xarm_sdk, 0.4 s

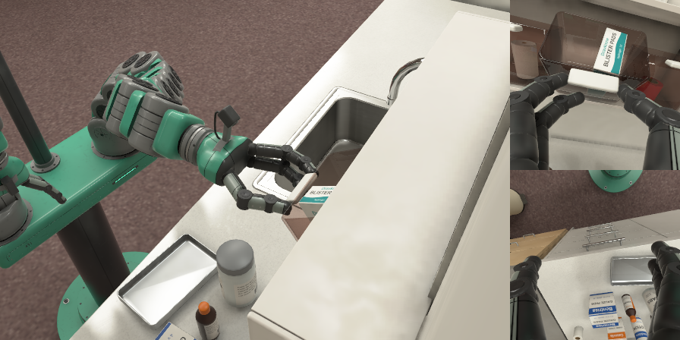R 414 -214 1161, 0 0 -100, 0 100 0, 126, tips 0 -75 146, 12 74 147, -12 74 147. L 904 6 1380, 99 14 -8, 15 -98 16, 46, tips 0 34 146, 12 -38 147, -12 -20 144. Camera 1163 -344 1865, -48 51 -71, 76 65 -5
right.set_servo_cartesian([413.5, -213.7, 1161.1, 180.0, 0.0, -180.0])
right.set_gripper_position(850)
right.move_thumb(0.0, -74.9, 145.6)
right.move_index(11.5, 73.6, 146.7)
right.move_middle(-11.5, 73.6, 146.7)
left.set_servo_cartesian([903.6, 5.9, 1380.1, 117.5, -79.8, 70.7])
left.set_gripper_position(311)
left.move_thumb(0.0, 34.4, 145.6)
left.move_index(11.5, -37.9, 146.9)
left.move_middle(-11.5, -19.6, 143.9)

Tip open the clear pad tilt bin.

right.set_servo_cartesian([413.5, -213.8, 1161.2, 180.0, 0.0, -180.0])
left.set_servo_cartesian([902.1, 5.6, 1378.7, 118.0, -79.6, 70.2])
left.set_gripper_position(373)
left.move_thumb(0.0, 39.7, 145.5)
left.move_index(11.5, -44.1, 146.9)
left.move_middle(-11.5, -26.4, 144.9)
